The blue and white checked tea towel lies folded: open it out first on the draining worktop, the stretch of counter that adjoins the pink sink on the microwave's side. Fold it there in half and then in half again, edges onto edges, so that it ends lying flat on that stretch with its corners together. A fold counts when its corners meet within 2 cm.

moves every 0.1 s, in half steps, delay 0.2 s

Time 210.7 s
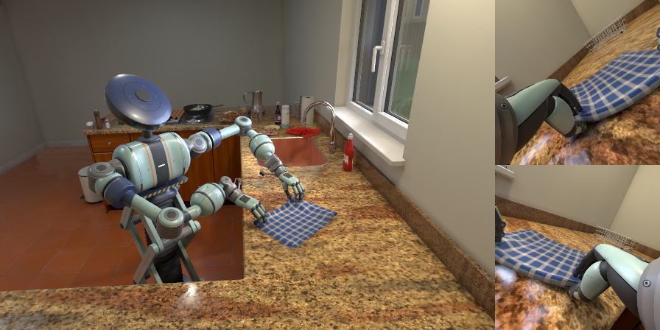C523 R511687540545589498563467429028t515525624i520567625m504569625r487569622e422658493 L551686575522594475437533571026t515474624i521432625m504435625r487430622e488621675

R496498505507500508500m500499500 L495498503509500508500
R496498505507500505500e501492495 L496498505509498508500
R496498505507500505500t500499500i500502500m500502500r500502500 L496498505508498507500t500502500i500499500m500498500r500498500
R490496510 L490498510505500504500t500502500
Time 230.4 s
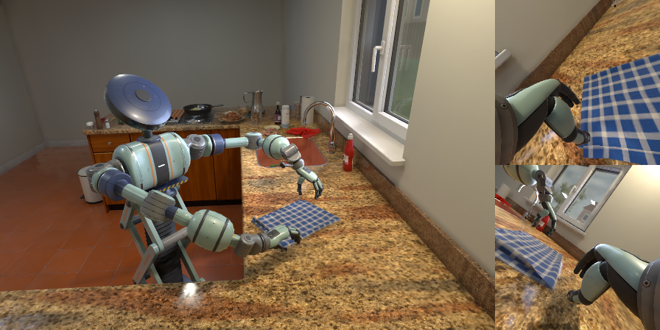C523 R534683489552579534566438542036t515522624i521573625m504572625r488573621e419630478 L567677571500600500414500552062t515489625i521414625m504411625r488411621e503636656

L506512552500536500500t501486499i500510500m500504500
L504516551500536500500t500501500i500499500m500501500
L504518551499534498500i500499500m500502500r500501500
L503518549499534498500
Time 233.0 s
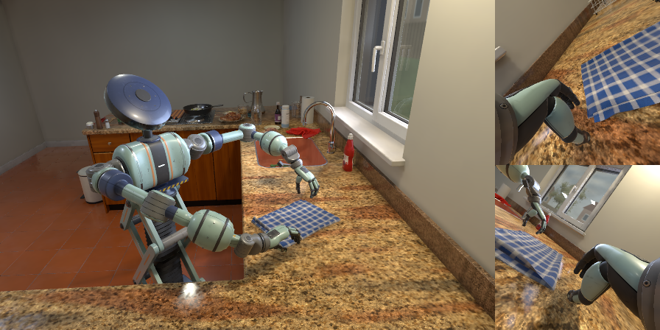C523 R534683489552579534566438542036t515522624i521573625m504572625r488573621e419630478 L566684586502600499422502563059t515490625i521417626m504416625r488416621e494629669

L492516491500482500500
L496524498500492500500
L496518500
hold
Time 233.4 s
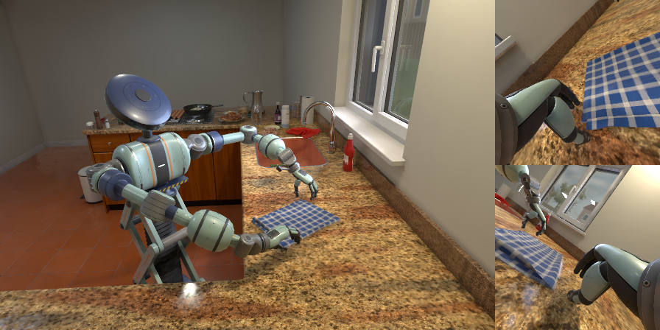C523 R534683489552579534566438542036t515522624i521573625m504572625r488573621e419630478 L565686583503600499412503548059t515490625i521417626m504416625r488416621e495631667

hold
hold
L493500499
L486500496
L489500497
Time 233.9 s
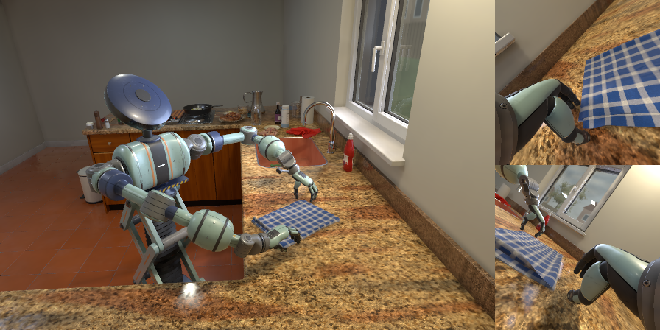C523 R534683489552579534566438542036t515522624i521573625m504572625r488573621e419630478 L565689582503600499412503547059t515490625i521417626m504416625r488416621e496632667

L496500500
hold
hold
hold
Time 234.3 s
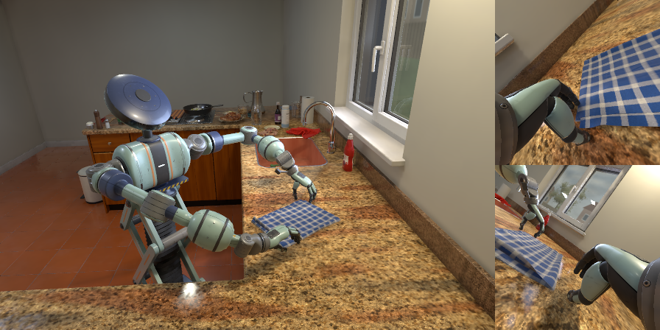C523 R534683489552579534566438542036t515522624i521573625m504572625r488573621e419630478 L563689581503600499412503547059t515490625i521417626m504416625r488416621e496632667

L498500504
hold
L498500504
L499502503
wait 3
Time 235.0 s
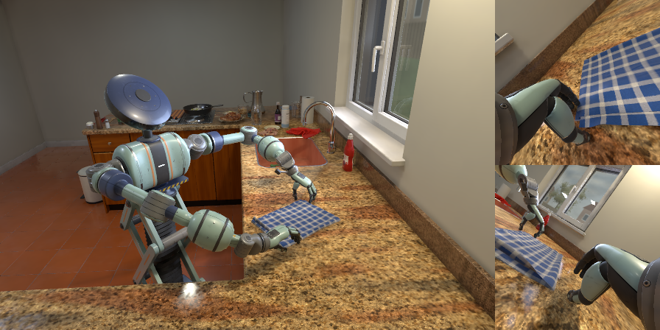C523 R534683489552579534566438542036t515522624i521573625m504572625r488573621e419630478 L563689581503600499412503547059t515490625i521417626m504416625r488416621e496632667

hold
hold
L497500502
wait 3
L499500503501500502500
L502502503502500503500t500499499
L502500503502500503500
Lt500500499
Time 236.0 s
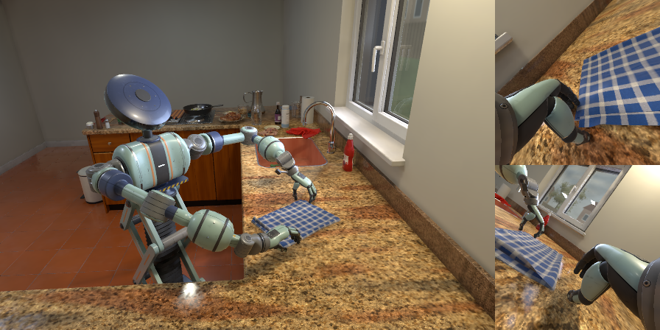C523 R534683489552579534566438542036t515522624i521573625m504572625r488573621e419630478 L563690581502600499412502547058t515490625i521417626m504416625r488416621e496632666

L499502503501498502500t500501500i500499499
hold
hold
Li500499500
